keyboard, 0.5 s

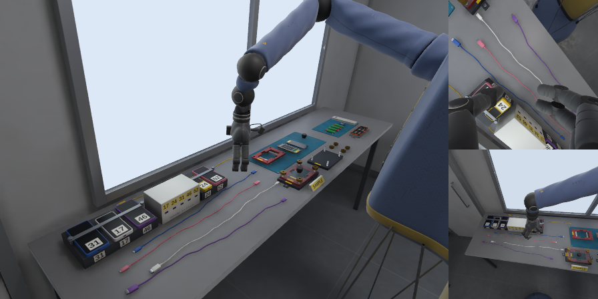R 71 515 928, 0 100 0, 3 0 -100, 61, tips 0 -50 176, 15 33 162, -15 33 162. Base. Camera 707, 2 44 90, 100 -4 0

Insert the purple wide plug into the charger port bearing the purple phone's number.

> d17 f48 s12 q18 x33 thumb 0 17 -16 index 0 -10 0 middle 0 -10 0
